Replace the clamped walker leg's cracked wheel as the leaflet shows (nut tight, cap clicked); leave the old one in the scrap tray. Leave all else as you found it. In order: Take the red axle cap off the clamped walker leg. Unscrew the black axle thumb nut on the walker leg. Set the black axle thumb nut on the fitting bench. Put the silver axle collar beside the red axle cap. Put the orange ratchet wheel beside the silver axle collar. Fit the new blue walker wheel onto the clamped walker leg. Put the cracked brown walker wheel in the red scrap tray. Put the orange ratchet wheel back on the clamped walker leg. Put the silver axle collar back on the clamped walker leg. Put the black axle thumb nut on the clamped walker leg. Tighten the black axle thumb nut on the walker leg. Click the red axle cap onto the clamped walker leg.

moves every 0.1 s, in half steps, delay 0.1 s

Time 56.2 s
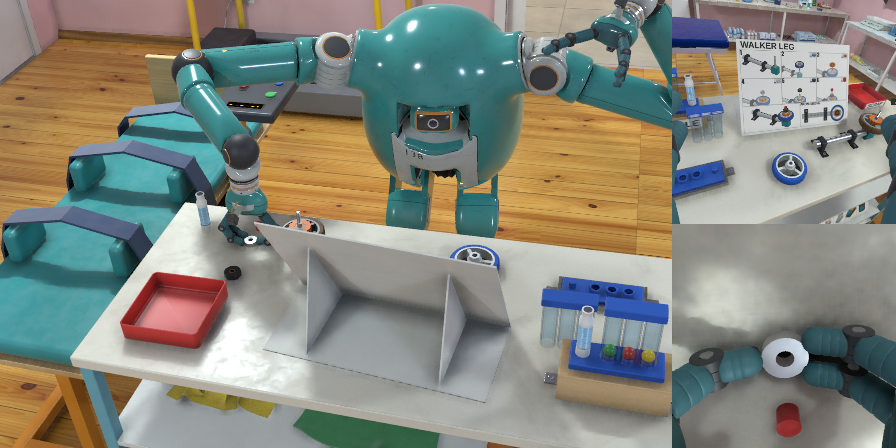C536 R431779620496600501404496527024t500478629i512519631m488519631e402707685 L600687623433519428426490566126t500575645i512426647m488426647e672742664

Rt500496500
Rt500498500i500503500m500503500
hold
hold
hold
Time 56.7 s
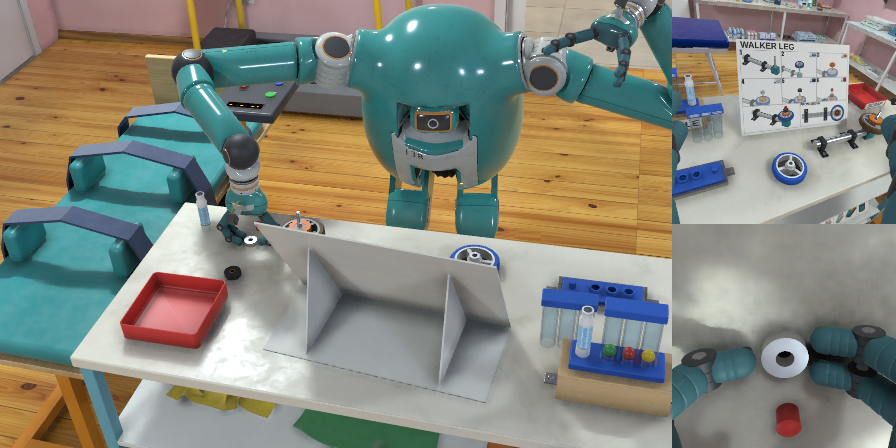C536 R431779620496600501404496527032t500475629i512524631m488523631e402707685 L600687623433519428426490566126t500575645i512426647m488426647e672742664

hold
R500474500t500493501i500507500m500508500
R500446500t500492502i500509501m500509501
R500422500t500493501
R502406498m500504500
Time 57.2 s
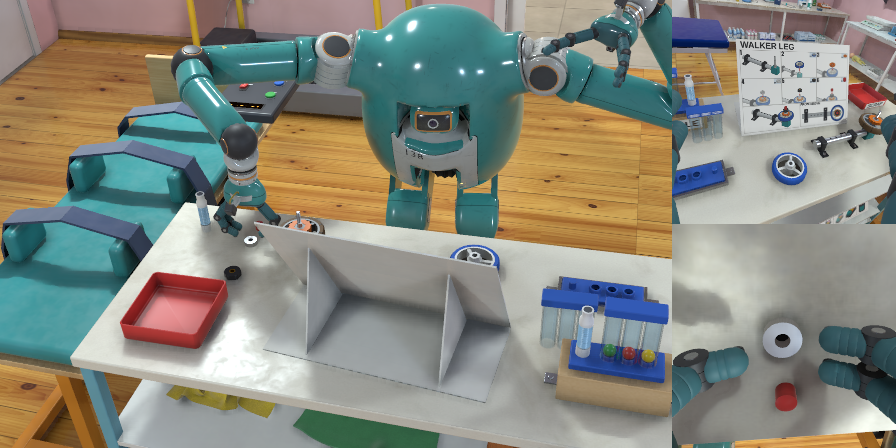C536 R431771620496600501404496527044t500469630i512530631m488530632e402705686 L600687623433519428426490566126t500575645i512426647m488426647e672742664

R509402494500498500500
R522406488500496498500t500499500
R542420475502490498500e515482459
R561436463502486498500
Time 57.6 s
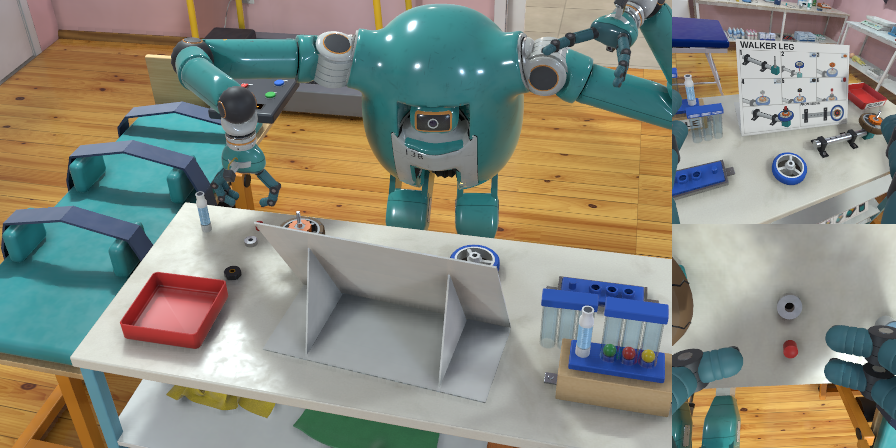C536 R434750618497600500403497525049t500466630i512532632m488532631e403700685 L600687623433519428426490566126t500575645i512426647m488426647e672742664

R576458457500484500500
R583478452500482498500
R581494452500480498500
R574508457500482498500
